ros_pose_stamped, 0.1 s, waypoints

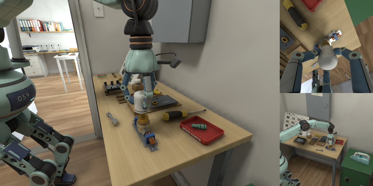R 621 -221 123, 0 -1 -100, -67 -74 1, 38, tips 0 -24 145, 24 15 146, -24 14 146. Camera 622 -576 296, -2 92 -38, 100 1 -3
pose: {position: {x: 0.6206, y: -0.2212, z: 0.1233}, orientation: {x: 0.933, y: -0.359, z: 0.000, w: 0.006}}
gripper: {position: 0.0380}
thumb: {thumb_x: 0.0000, thumb_y: -0.0241, thumb_z: 0.1453}
index: {index_x: 0.0242, index_y: 0.0155, index_z: 0.1458}
middle: {middle_x: -0.0242, middle_y: 0.0143, middle_z: 0.1458}

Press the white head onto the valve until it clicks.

pose: {position: {x: 0.6220, y: -0.2200, z: 0.1209}, orientation: {x: 0.934, y: -0.358, z: 0.001, w: 0.005}}
gripper: {position: 0.0243}
thumb: {thumb_x: 0.0000, thumb_y: 0.0100, thumb_z: 0.1241}
index: {index_x: -0.0172, index_y: -0.0099, index_z: 0.1126}
middle: {middle_x: 0.0180, middle_y: -0.0102, middle_z: 0.1127}
